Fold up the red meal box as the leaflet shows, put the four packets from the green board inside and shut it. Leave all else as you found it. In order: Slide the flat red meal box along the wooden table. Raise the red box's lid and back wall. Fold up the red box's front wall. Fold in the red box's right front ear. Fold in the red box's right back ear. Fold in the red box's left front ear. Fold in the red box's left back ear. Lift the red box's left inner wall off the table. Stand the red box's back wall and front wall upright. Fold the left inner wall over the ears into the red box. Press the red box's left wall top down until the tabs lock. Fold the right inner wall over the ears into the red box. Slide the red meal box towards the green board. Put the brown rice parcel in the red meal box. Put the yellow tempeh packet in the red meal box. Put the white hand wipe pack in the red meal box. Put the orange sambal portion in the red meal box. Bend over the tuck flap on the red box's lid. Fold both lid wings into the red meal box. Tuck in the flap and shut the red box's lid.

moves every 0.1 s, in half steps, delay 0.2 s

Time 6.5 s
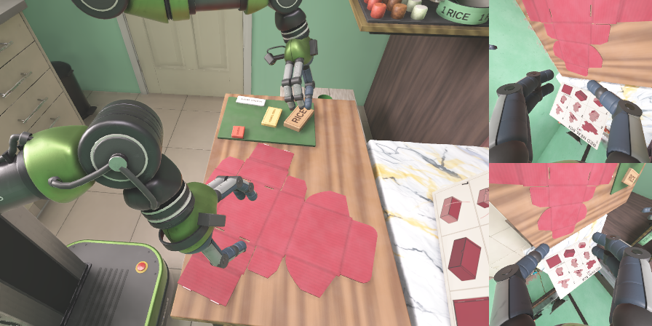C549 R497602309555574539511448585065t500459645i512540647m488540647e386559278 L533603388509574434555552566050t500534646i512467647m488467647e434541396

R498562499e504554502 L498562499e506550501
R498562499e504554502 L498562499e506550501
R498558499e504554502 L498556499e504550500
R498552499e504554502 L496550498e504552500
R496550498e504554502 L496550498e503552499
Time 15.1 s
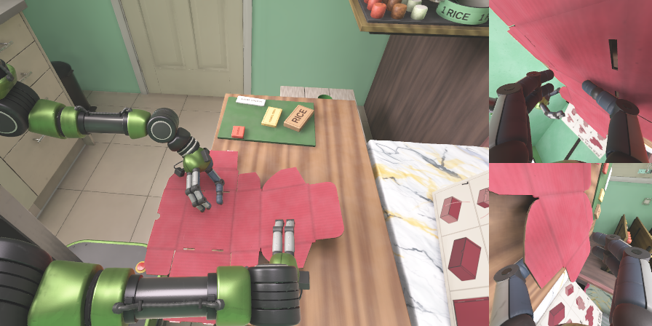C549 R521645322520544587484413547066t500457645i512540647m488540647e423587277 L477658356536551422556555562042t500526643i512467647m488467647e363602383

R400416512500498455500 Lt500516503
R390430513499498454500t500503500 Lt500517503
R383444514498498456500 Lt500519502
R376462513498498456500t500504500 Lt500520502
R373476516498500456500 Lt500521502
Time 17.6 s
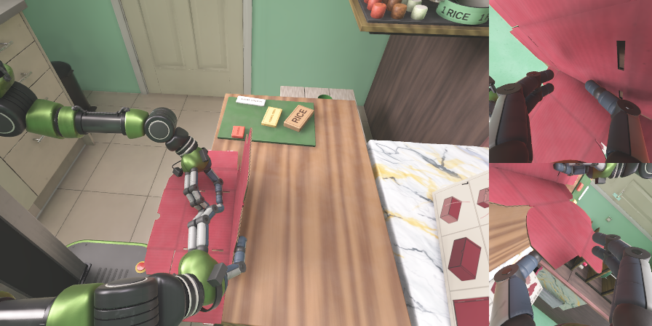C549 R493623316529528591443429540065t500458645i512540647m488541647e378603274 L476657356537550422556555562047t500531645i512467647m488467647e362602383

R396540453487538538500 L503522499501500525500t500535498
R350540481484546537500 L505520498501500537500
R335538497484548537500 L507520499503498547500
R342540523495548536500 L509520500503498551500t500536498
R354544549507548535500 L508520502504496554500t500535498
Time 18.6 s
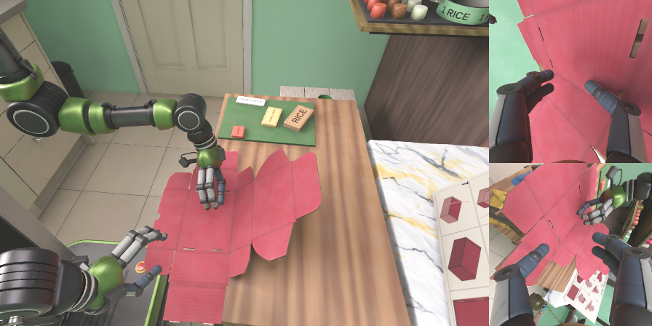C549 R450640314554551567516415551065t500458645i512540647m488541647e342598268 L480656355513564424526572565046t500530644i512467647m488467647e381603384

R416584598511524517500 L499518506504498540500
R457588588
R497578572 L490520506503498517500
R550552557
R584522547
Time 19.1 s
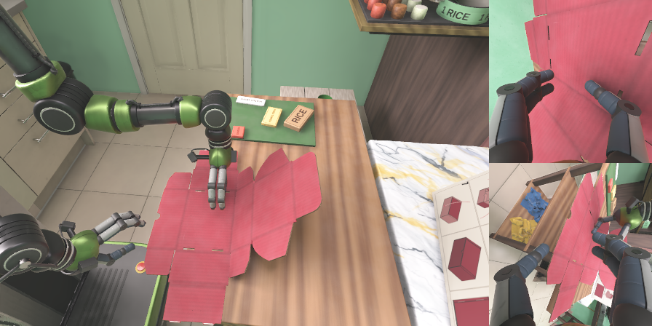C549 R432655331560553560537415537065t500458645i512540647m488541647e342594248 L482656355497566425507575566046t500531645i512467647m488467647e396601384

R583486536498500504500
R555460524495500504500
R533438515492500507500
R530426511491500509500
R544424507490500511500
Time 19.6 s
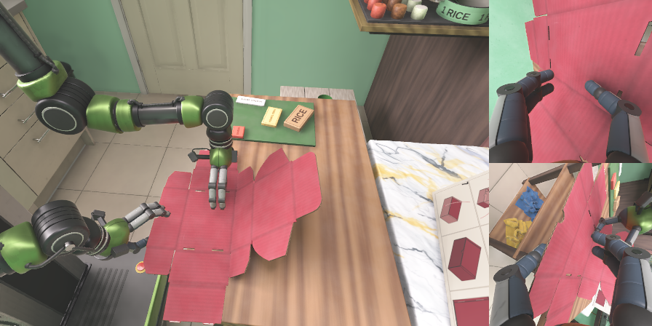C549 R445657339559555559539416538066t500457645i512540647m488541647e352600258 L482656355497567425506575566046t500531644i512467647m488467647e397601384

R560430506487500512500t500504500
R576446505486500513500
R586462504487500512500t500506500
R586486504487500512500
R580504503489500508500t500507500
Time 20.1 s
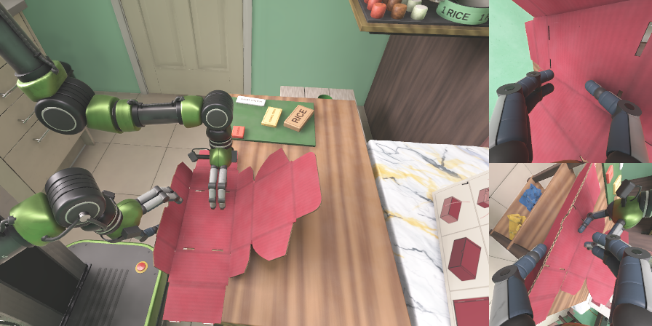C549 R453645340555563555545422544069t500455645i512540647m488541647e361602266 L482656355497567426506574566047t500531644i512467647m488467647e397601384

R569518502493500505500t500508500
R556524500
R536522500t500506500
hold
Rt500502500
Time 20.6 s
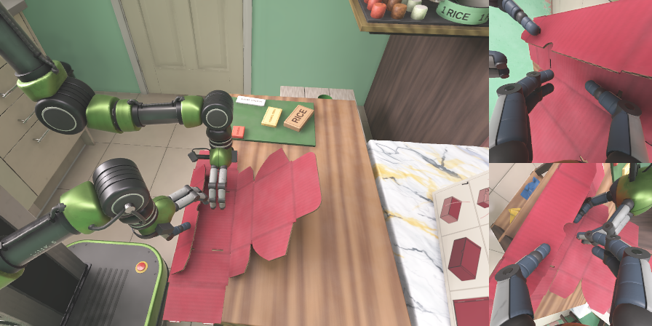C549 R468645340550570551550428549064t500460645i512540647m488541647e375603276 L482656355497567425506575566047t500531644i512467647m488467647e397601384

hold
Rt500500501
Rt500499501
R496498503t500505500i500495500m500495500
R474486502500498496500t500504500
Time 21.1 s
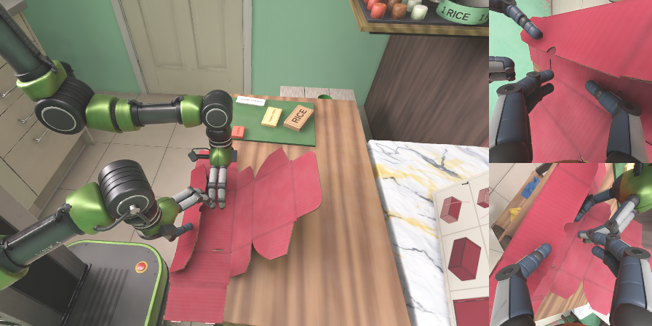C549 R469646339550570551551429549062t500462645i512540647m488541647e377603277 L482656355497567426506574566047t500532644i512467647m488467647e397601384

R446482495504492493500i500495500m500495500
R417488478510482489500t500500501i500499500m500499500
R409502462513468488500t500508499i500494499m500494499
R418516454511456488500t500516496i500487498m500487498
R437522452509446487500t500523493i500482496m500482496
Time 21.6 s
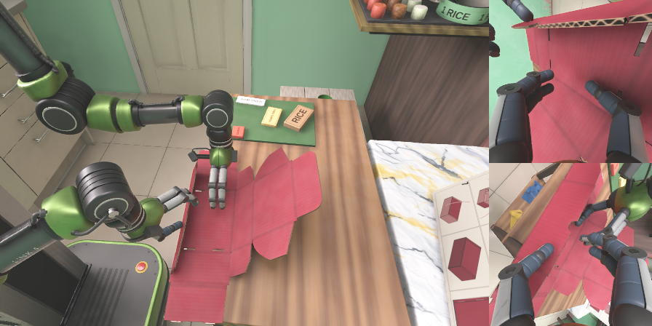C549 R461644338549567555545426549054t500465646i512536647m488536647e370603273 L482656355497567426506574566047t500531644i512467647m488467647e397601384

R454528454506440488500t500494501i500501501m500501501
R463528454505438487500t500487503
R469530455503438486500
R473528457503442486500
R476524463502450487500i500502500
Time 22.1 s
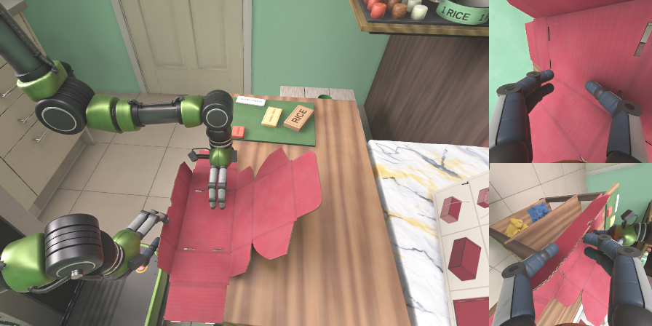C549 R448649328529559575517420557043t500470645i512530646m488530646e355601267 L482656355497567426506574567047t500531644i512467647m488467647e397601384

R488518467502464492500
R500516469500480496500
R528502472
R558482478
R578470493
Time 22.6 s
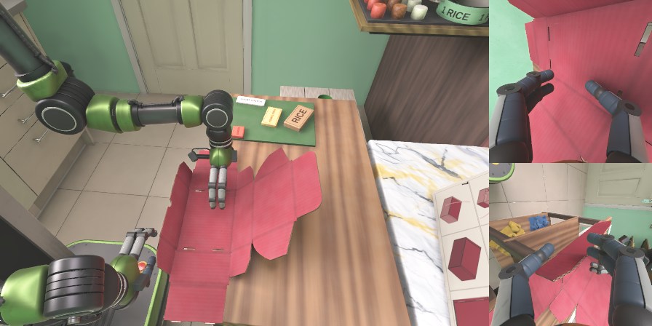C549 R445653320510557582495418557049t500466645i512533647m488532647e353601270 L482656355497567426506574567047t500531644i512467647m488467647e397601384

R583470513
R572480535
R559488552
R541494564500500504500
R526500572501500512500
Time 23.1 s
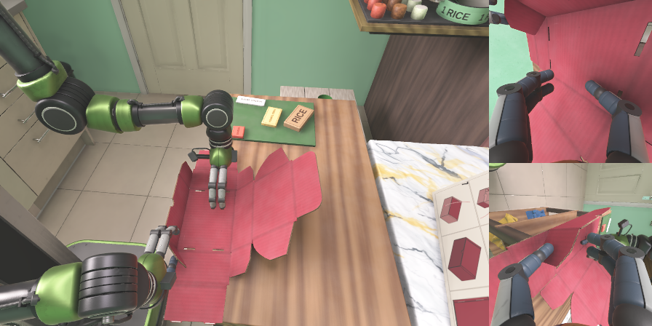C549 R459648321510557582495418557050t500465645i512533647m488532647e366603273 L482656355497567426506574567047t500531644i512467647m488467647e397601384

R508504572500500518500
R492506568500500522500
R477510558501500521500
R466512545t500501501
R482510522501500498500
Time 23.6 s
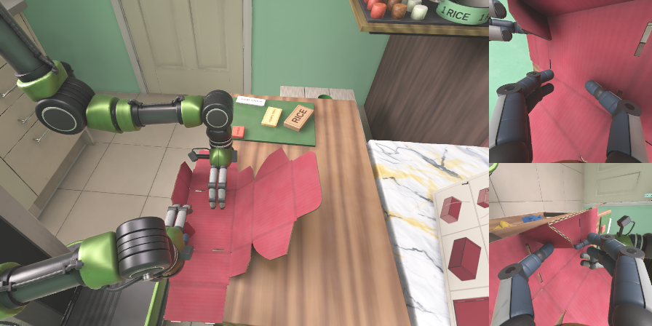C549 R463649335504558582503418557050t500465645i512533647m488532647e377603275 L482656355497567426506574567047t500531644i512467647m488467647e397601384

R515502492500498482500
R553498453499500475500t500501500
R575498415
R577500385498500490500
R565500365t500499500
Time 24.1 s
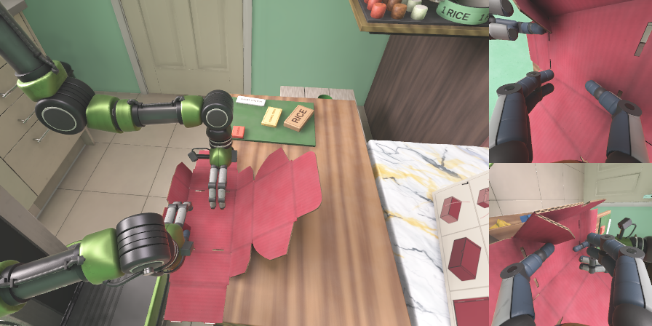C549 R465650334507557582498418557049t500467646i512533647m488532647e377603275 L482656355497567426506574567047t500531644i512467647m488467647e397601384

R565502369500500500500
R583508390500500504500
R612516422499500511500
R635522452499500515500
R620522499
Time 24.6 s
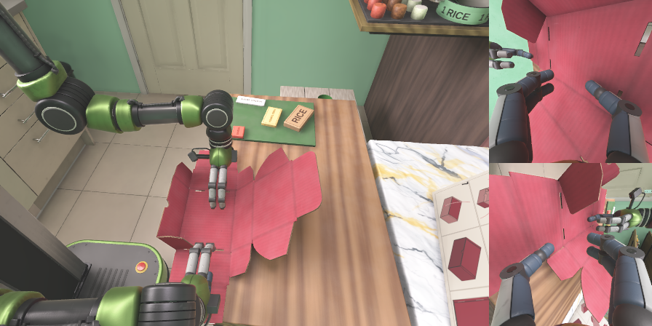C549 R481650309508556582497418557050t500466646i512533647m488532647e387602274 L482656355497567426506574567047t500532644i512467647m488467647e397601384

R579520556498502504500
R516508582497502492500
R459488567497502485500
R425472540497500480500
R416468531498500477500
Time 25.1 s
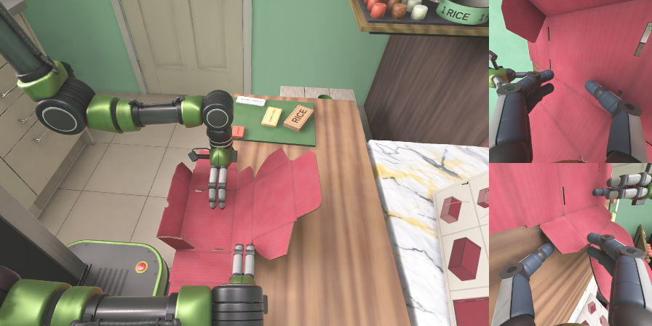C549 R498654314506557582500418557050t500466646i512533647m488532647e411594274 L482656355497567426505574567047t500531644i512467647m488467647e397601384

R427474541501500480500t500500499
R444482557502500492500
R467490569501500503500t500501499
R487496574501500512500
R504506572500500513500
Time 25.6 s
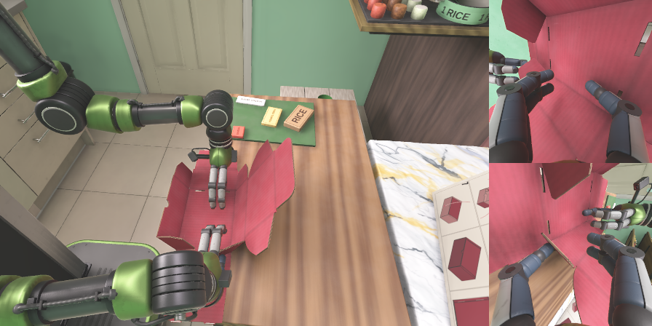C549 R484649322513557581491419558051t500465645i512533647m488532647e390601276 L482656355497567426506574567047t500531644i512467647m488467647e397601384

R518512565501500512500
R528520555502500510500
R534524542
R530524529t500501501
hold
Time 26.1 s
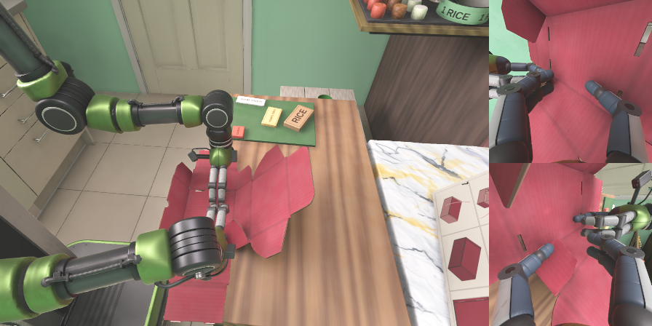C549 R486651335508557582497418558050t500466645i512533647m488532647e396599279 L482656355497567426506574567047t500531644i512467647m488467647e397601384

hold
hold
Rt500499500
Rt500498500
R498500504t500504500i500496500m500496500
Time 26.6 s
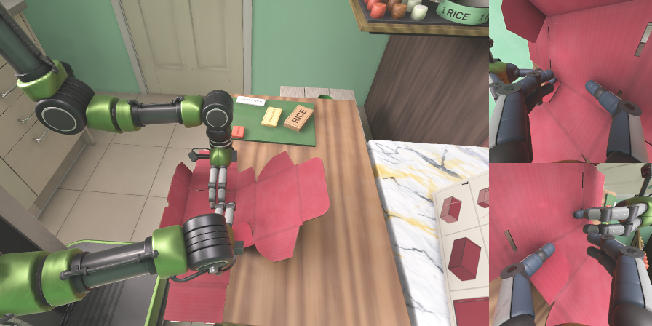C549 R489653338508557582498418557048t500468646i512533647m488532647e401598281 L482656355497567426506574567047t500531644i512467647m488467647e397601384

R487494507495500504500t500505500i500495500m500495500
R473490509491500509500i500495500m500495500
R453492503486500509500t500505500i500495500m500495500
R439504491486500506500t500504500i500495500m500495500
R436520481485500499500t500501500i500499500m500499500
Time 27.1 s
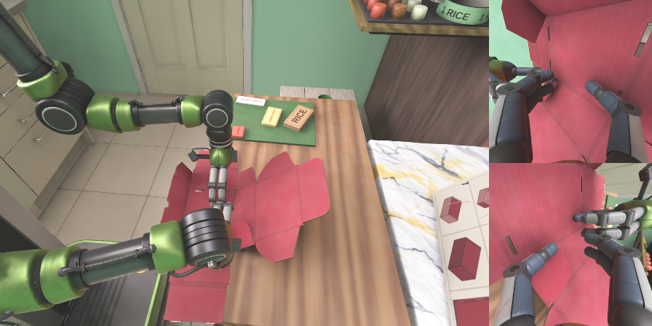C549 R486652339506560580500420560039t500472645i512528647m488528647e400598282 L482656355497567426506574567047t500531644i512467647m488467647e397601384

R442534477487500495500t500508498i500494499m500493499
R460544482t500517494i500487496m500487496
R478546491t500503499i500497499m500497499 L488516505
R492534498t500495502i500501501m500502501 L487494512500498504500
Rm500506502 L483470525498498504500
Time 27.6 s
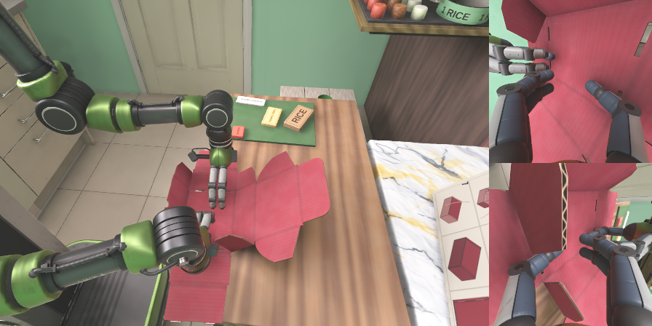C549 R475657335507566575500425566023t500481644i512522646m488521646e390601279 L482656355497567426506574567047t500531644i512467647m488467647e397601384

R499510502t500488504 L476464564494498499500
Rt500486504 L469470603489500495500t500525498
Rt500483505i500501500 L465480635484500492500t500513499
Rt500481505 L457486642484500492500t500503500
Rt500479506 L435494626485500490500t500496501
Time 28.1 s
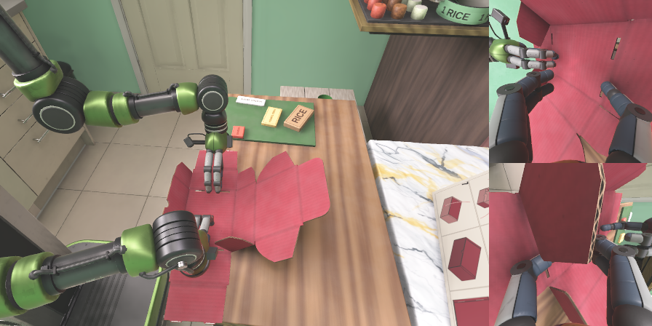C549 R475660334507567574500426567019t500487642i512522647m488522646e389601279 L479650366498564423506577564074t500558645i512467647m488467647e394602385

Rt500477506 L411500603490500488500t500488501
Rt500475506 L383508570495500488500t500478501
Rt500474506 L373514543498500490500t500479500
Rt500472505 L396518501
Rt500471505 L430520466t500492499
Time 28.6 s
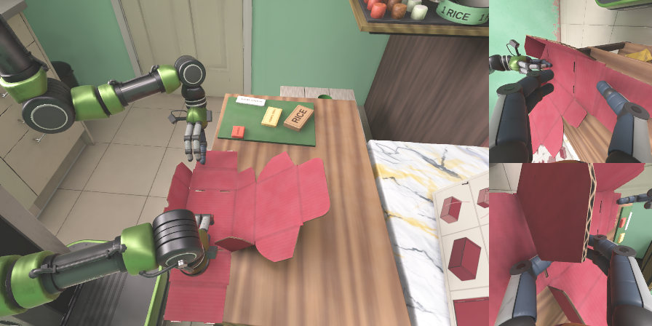C549 R475659335507567574500426567021t500484643i512523647m488522646e389601279 L462650389503557418513581557061t500546646i512467647m488467647e384603386

Rt500470504 L460522441
Rt500469504 L479520435
Rt500468504 L520502452
Rt500466504 L559482472
Rt500466504 L583476478
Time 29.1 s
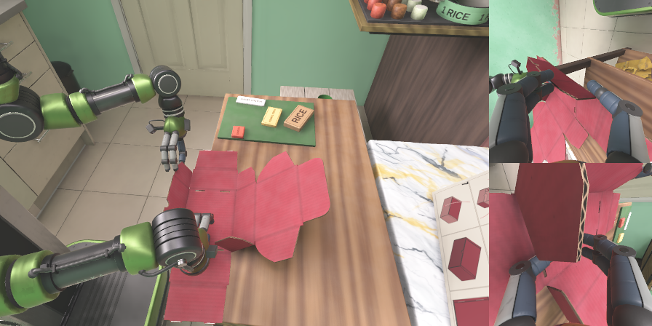C549 R475659335507567574500426567023t500482644i512523647m488522646e389601279 L450654381504557418514581557050t500534645i512467647m488467647e369602379

Rt500465504 L582484468
Rt500464503 L566494451
Rt500464503 L548500437
Rt500463502 L528504429
L508504428
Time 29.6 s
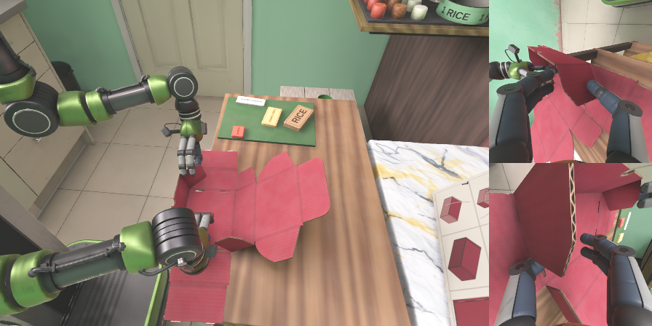C549 R475658335507567574500426567025t500481644i512523647m488522646e389601279 L464651374503557418514581557049t500534645i512467647m488467647e377603383

Rt500463502 L489508434498500499500
L475510440t500500501
L464516452t500500501
L469514468
L509496500500500504500
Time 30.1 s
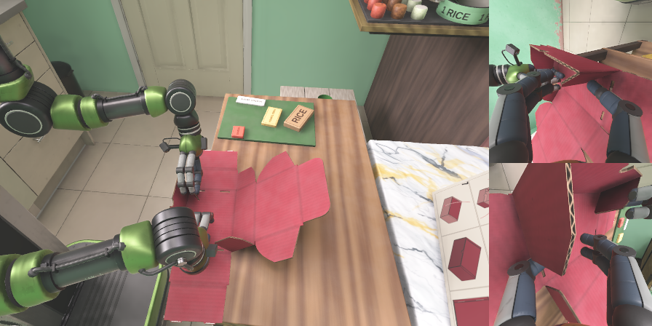C549 R475658335507567574500426567026t500480644i512523647m488522646e389601279 L463652361504557418514581557050t500534646i512467647m488467647e375603383

L558478536501500512500
L589476572
L595484600
L581494618
L573500625
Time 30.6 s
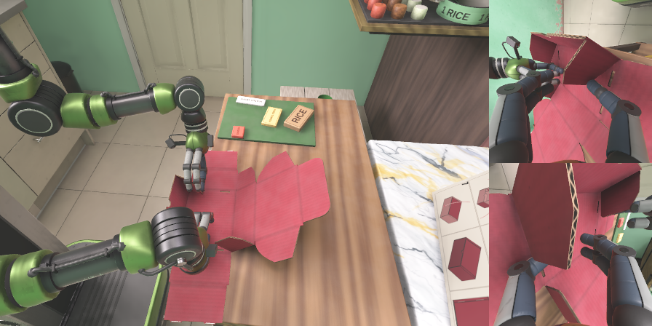C549 R475658335507567574500425567026t500480644i512523647m488522646e389601279 L469650365501557418511582557050t500534646i512467647m488467647e380603384

L585506606502500505500
L607514575502500510500
L629518542503500513500
L634522510503500513500
L595522459
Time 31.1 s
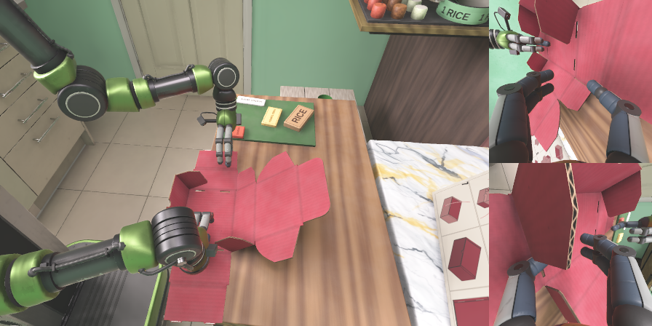C549 R475658335507567574500426567026t500479644i512523647m488522646e389601279 L488651387499556417508582556050t500534646i512467647m488467647e404599393

L542518418503498499500
L482504421501498489500
L443484453499498484500
L428468474499500479500
L426466473498500477500t500500499
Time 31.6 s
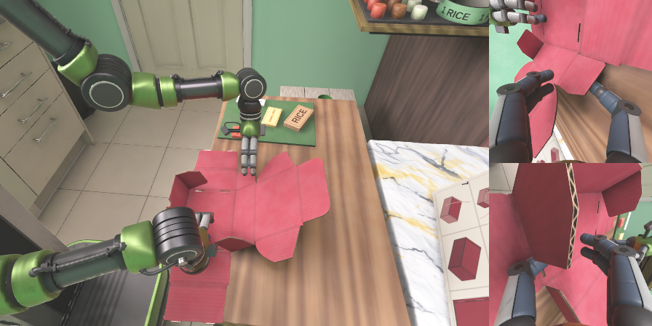C549 R475658335507567574500426567026t500480644i512523647m488522646e389601279 L501654378498557418507582557050t500534646i512467647m488467647e420593394

L437472456498500486500
L451480441499500497500t500499499
L473490430498500508500
L490500427499500511500t500499500
L506512431500500513500
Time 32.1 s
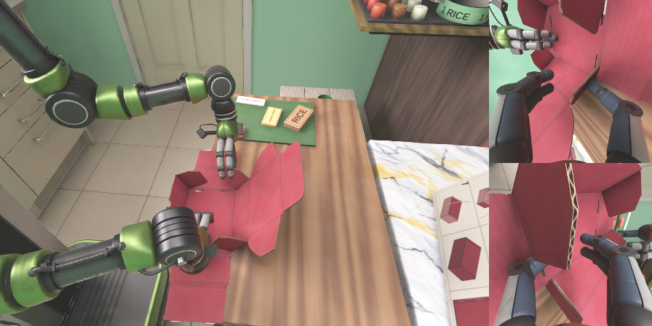C549 R475658335507567574500426567026t500480644i512523647m488522646e389601279 L488648371505557418515581557050t500535645i512467647m488467647e399601388

L519520438501500512500
L526528450t500498500
L526532462
L519526476499500502500
hold
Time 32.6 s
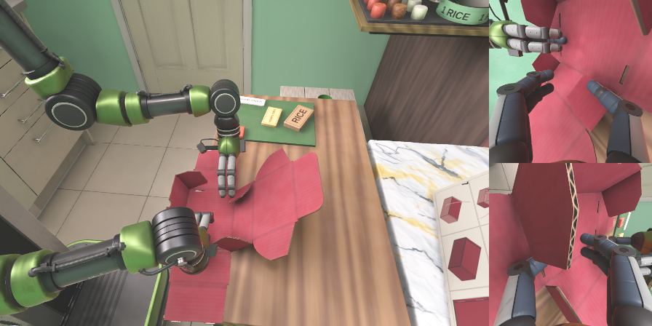C549 R475658335507567574500426567026t500480644i512523647m488522646e389601279 L489651358500557418509582557049t500533645i512467647m488467647e401600386

Lt500501501
Lt500503501
hold
Lt500504501
Lt500505501
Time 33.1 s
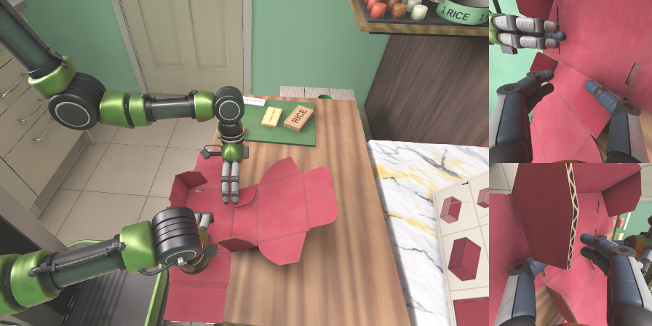C549 R475658335507567574500426567026t500480644i512523647m488522646e389601279 L491653356500557418508582557047t500531645i512467647m488467647e404599385

hold
Lt500505501
Lt500506501
L491496500
L471484503503502504500t500507500
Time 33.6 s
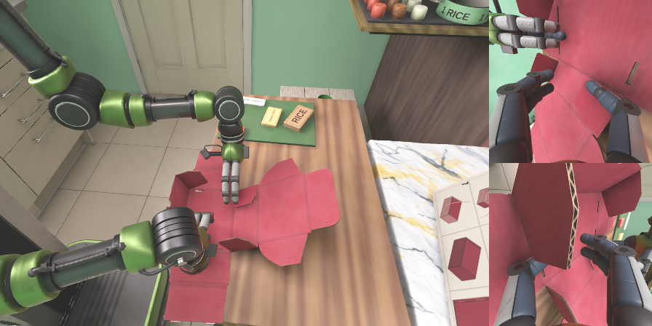C549 R475658335507567574500426567026t500480644i512523647m488522646e389601279 L491653356500557418509582557047t500532645i512467647m488467647e404600385

L448476523
L433474556502502501500
L428480587497500496500t500499500
L434488610496500494500t500496500
L441494620
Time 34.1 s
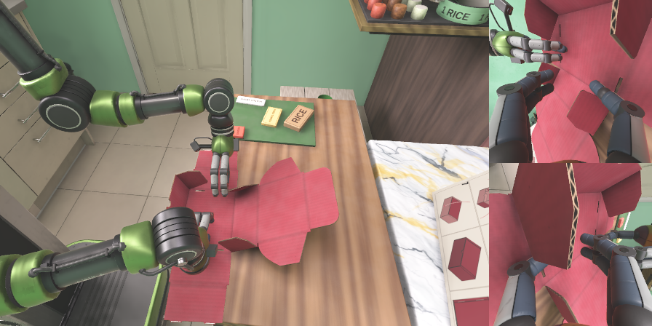C549 R475658335507567574500425567026t500480644i512523647m488522646e389601279 L482649361499558419508581558054t500539646i512467647m488467647e398601386

L446500623
L438506617
L425514607
L409520595
L399526588
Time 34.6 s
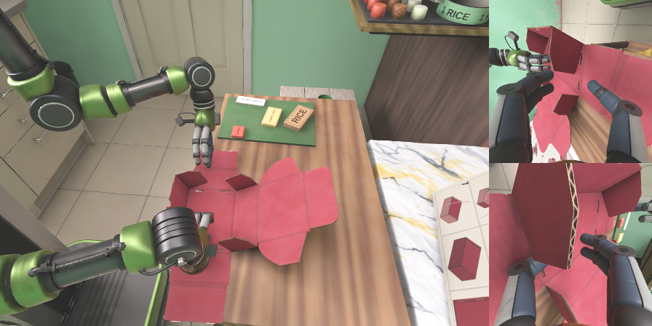C549 R475658335507567574500426567026t500480644i512523647m488522646e389601279 L469648386501557418510582557050t500535646i512467647m488467647e389602388

L410540571502502496500
L439564549500502487500
L471576526500502482500
L500564509
L527540500
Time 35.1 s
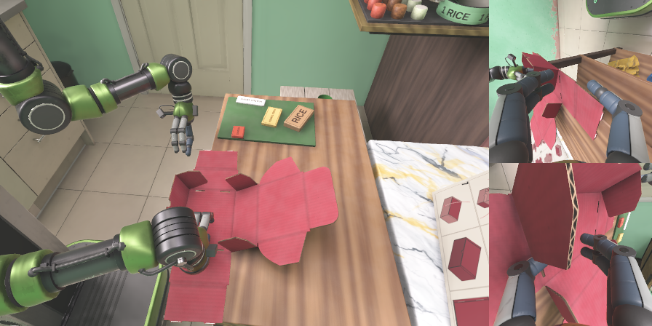C549 R475658335507567574500426567026t500480644i512523647m488522646e389601279 L452657402503556417514582556050t500535646i512467647m488467647e381603385

L558516496
L568498494
L555482494
L531470496
L513458496498500499500
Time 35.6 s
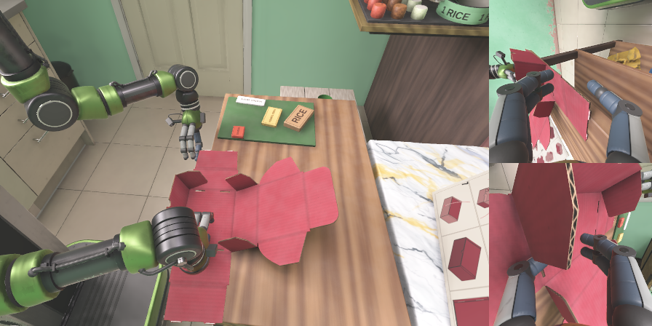C549 R475658335507567574500426567026t500480644i512523647m488522646e389601279 L460663402505556417518581556050t500535646i512467647m488467647e384603388

L512438490496500500500
L524412479493500501500
L538392461493502501500
L546386441491502500500t500499500
L540394422490502502500
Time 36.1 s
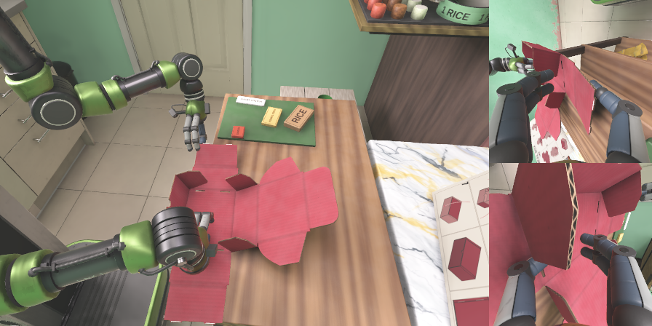C549 R475658335507567574500426567026t500480644i512523647m488522646e389601279 L464650400505554416518582554050t500535646i512467647m488467647e386603389

L525408407490502502500
L509426395490502502500
L498448385488502501500
L494468376
L493488373t500498500
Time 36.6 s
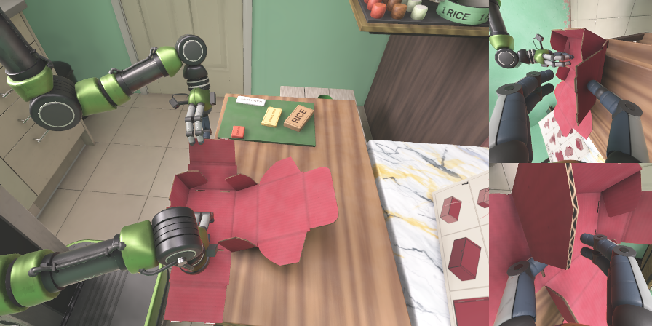C549 R475658335507567574500426567026t500480644i512523647m488522646e389601279 L470630383504550413518585549050t500535646i512467647m488467647e388602388

L498480402500500500500t500498499
L511442465513498500500
L520420508530494498500
L525438504548490493500
L524488470556488491500
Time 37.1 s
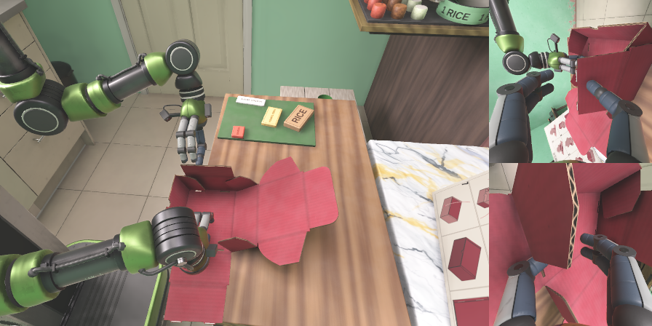C549 R475658335507567574500426567026t500480644i512523647m488522646e389601279 L469623365504551414518584551049t500533645i512467647m488467647e383603385

L522550435556488491500t500501501
L520596421551490492500
L518628421545492496500
L516644434533494497500
L511654452521496498500
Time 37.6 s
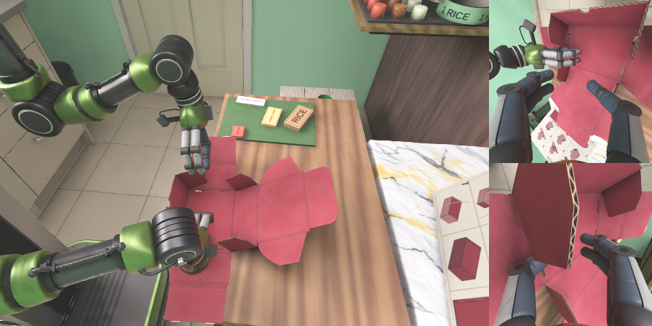C549 R475658335507567574500426567026t500480644i512523647m488522646e389601279 L474628357513578439517559579049t500534646i512467647m488467647e384603383

R498518499 L507642472
R498506504 L502608487
R499492511 L501574494
R498482517i500509502m500509502 L499554493i500493501m500494501
R498472499502500501500i500515503m500513503 L498540490i500492502m500492502
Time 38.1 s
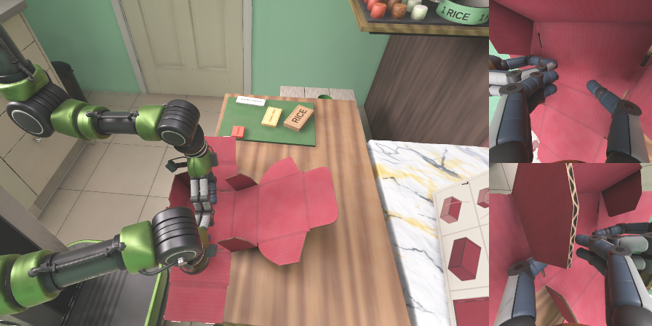C549 R475658335507567574500426567018t500479644i512514644m488514645e389601279 L476654350515585450516548586044t500534646i512473645m488473645e382603383

R498466461504500500500i500520505m500519504 L497530489i500490502m500491502
R498472416507500504500t500478500i500520504m500520504 Lt500504501i500489502m500489502
R500482386512500506500t500488500i500517503m500516503 Lt500507502i500491501m500491501
R505490372515494501500t500498501i500503501m500504501 Lt500509503i500498500m500498500
R513494374515482492500t500506500i500495499m500496499 Lt500511503i500503499m500502499
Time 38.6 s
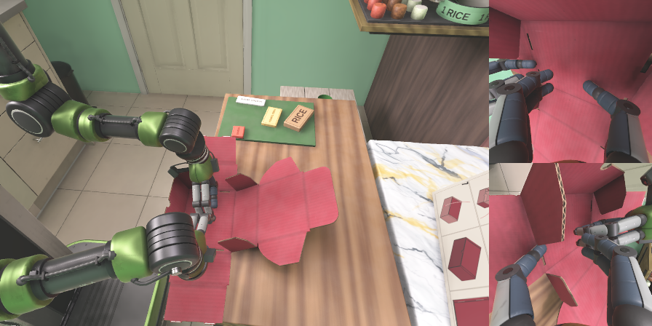C549 R474652329506564576501424564058t500452647i512527647m488527647e388601278 L477658350516585451516547587045t500527643i512465648m488465647e381603383

R524496396513466475500t500513500i500492499m500493499 L496518491496500503500t500512503m500504499
R537496427508446457500t500521498 Lt500513503
R546498454505434442500t500520498 Lt500514504
R551498470502426434500 Lt500515504i500501500
R553500475502424431500t500507499m500499500 Lt500516504
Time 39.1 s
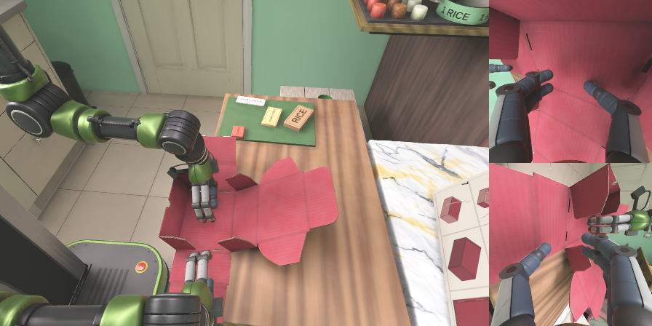C549 R479650307497556583477419554042t500465647i512524647m488524647e389601273 L477658350517586452516545588045t500529644i512466647m488466647e382603383

R552500477503424429500 Lt500517503
R549500478501428433500 Lt500518503
R543500482501438442500t500501500 Lt500518503
R532500485500452455500 Lt500519503
R520500492 Lt500520503
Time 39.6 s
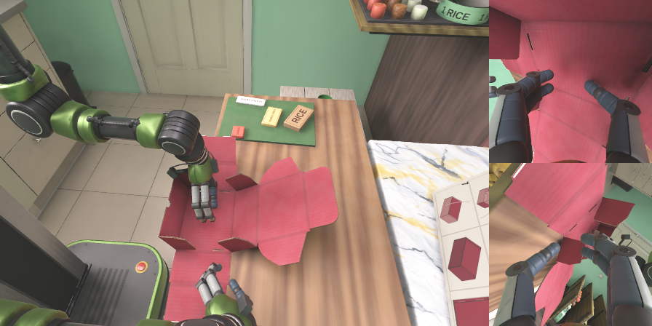C549 R488650302482560578420444524031t500475646i512524647m488523647e399599271 L477658350517587453516545588046t500530645i512467647m488467647e382603383

Lt500520503
Lt500521503
Lt500522502
hold
Lt500523502
hold
